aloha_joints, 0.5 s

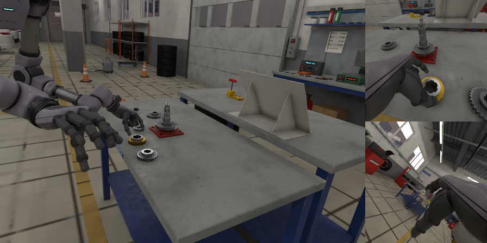R joints -8 2 120 145 36 -149, 537 -239 259, 66 -27 -70, 68 -19 71, 96, tips 15 -12 123, 26 105 124, 5 106 125, -16 106 122, -40 102 103. L joints -23 4 100 -30 -45 100, 371 347 56, 46 -23 -86, -34 -94 7, 45, tips 15 -6 124, 24 -87 126, 5 -44 74, -11 -40 66, -27 -38 59. Torso joints 593. Base. Camera 767 -606 484, -17 92 -34, 98 20 7
[-0.407, 0.073, 1.751, -0.517, -0.777, 1.744, 0.47, 0.015, -0.006, 0.124, 0.024, -0.087, 0.126, 0.005, -0.044, 0.074, -0.011, -0.040, 0.066, -0.027, -0.038, 0.059, -0.140, 0.030, 2.092, 2.533, 0.628, -2.606, 1.00, 0.015, -0.012, 0.123, 0.026, 0.105, 0.124, 0.005, 0.106, 0.125, -0.016, 0.106, 0.122, -0.040, 0.102, 0.103, 0.593, 0.000, 0.000, 0.000]

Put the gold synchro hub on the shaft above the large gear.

[-0.377, 0.066, 1.626, -0.577, -0.694, 1.815, 0.37, 0.016, -0.011, 0.124, 0.024, -0.080, 0.126, 0.005, -0.044, 0.074, -0.012, -0.040, 0.065, -0.027, -0.038, 0.059, -0.139, 0.032, 2.092, 2.535, 0.628, -2.606, 1.00, 0.015, -0.012, 0.123, 0.026, 0.105, 0.124, 0.005, 0.106, 0.125, -0.016, 0.106, 0.122, -0.040, 0.102, 0.103, 0.593, 0.000, 0.000, 0.000]
